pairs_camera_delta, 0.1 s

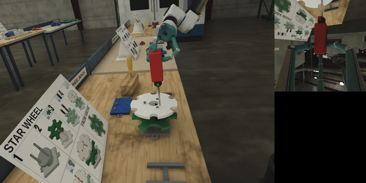R 63 -124 647, -33 72 -61, 69 -26 -68, 42, tips 0 -28 201, 25 16 198, -20 14 197. Base. Camera 515, -9 -89 -45

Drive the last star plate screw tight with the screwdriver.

position x=+0 y=-4 z=-2 grip=-15 thumb thumb_x=+0 thumb_y=+12 thumb_z=-3 index index_x=-16 index_y=-10 index_z=-5 middle middle_x=+7 middle_y=-5 middle_z=-2 | base forward=+0 left=+0 turn_left=+0.0
